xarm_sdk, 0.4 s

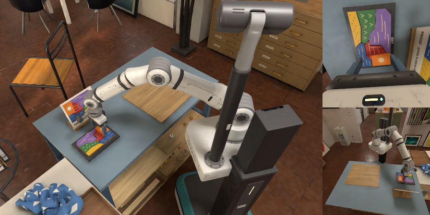R 287 651 76, 1 4 -100, 82 57 3, 82. Base. Camera -584 514 1138, 65 -15 -74, -23 -97 0
arm.set_servo_cartesian([286.6, 651.1, 75.8, 178.1, -1.8, 125.0])
arm.set_gripper_position(630)
base.move(0.0, 0.0, 0.0)

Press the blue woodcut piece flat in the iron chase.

arm.set_servo_cartesian([280.7, 632.8, 137.7, 166.3, -10.2, 126.3])
arm.set_gripper_position(683)
